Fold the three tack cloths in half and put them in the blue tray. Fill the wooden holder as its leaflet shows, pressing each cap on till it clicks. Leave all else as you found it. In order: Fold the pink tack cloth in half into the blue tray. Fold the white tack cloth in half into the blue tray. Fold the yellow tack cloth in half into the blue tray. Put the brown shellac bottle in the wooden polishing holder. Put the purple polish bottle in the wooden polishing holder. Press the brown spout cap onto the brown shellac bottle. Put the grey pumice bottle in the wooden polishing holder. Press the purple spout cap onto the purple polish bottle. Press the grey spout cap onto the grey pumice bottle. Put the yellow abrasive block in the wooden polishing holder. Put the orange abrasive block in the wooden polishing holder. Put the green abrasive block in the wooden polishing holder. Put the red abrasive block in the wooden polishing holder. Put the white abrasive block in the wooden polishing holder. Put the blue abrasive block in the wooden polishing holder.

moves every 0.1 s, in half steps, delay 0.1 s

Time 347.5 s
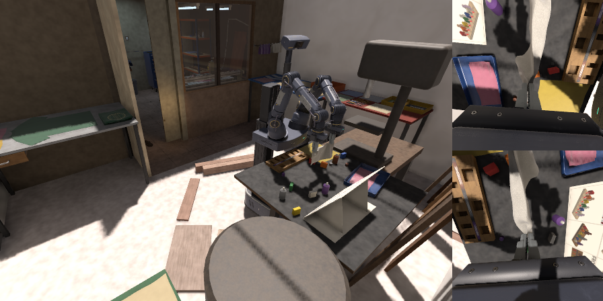C531 R641686556504600495559494419002e604589619 L678686583503600495441506580003e673603660

R578502503494496496500 L574504509494496496500
R576502503494496496500 L572502508494496496500
R576502503494496496500 L574502509494496496500
R578502503494496496500 L573502511496496496500
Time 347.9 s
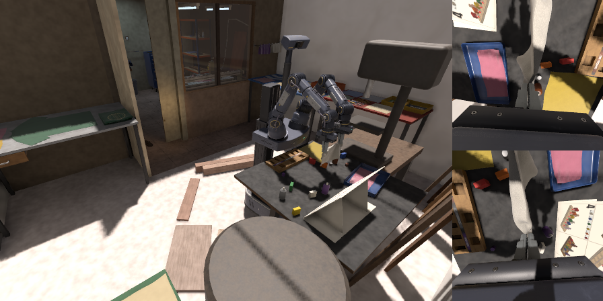C531 R657687556507599491561489421002e613591618 L693686584507599492439511578003e679602663

R576502503496494496500 L574502509496496496500
R574502503496494496500 L572502508494494496500
R574502503494496496500 L572502508494496496500
R576502503494496496500 L572502508494496496500e522506501
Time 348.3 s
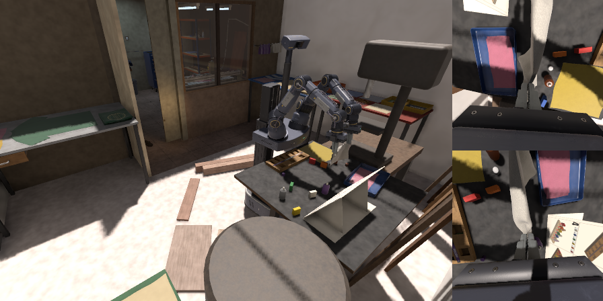C531 R673688556510599489563485424002e622595618 L708687585510599489437515576003e685602664

R576502503494496496500e552524501 L574502509494496496500
R574502503494496496500 L572502508494496496500
R574500503494496496500 L572502508496496496500
R574502503496496496500 L572502506496496496500
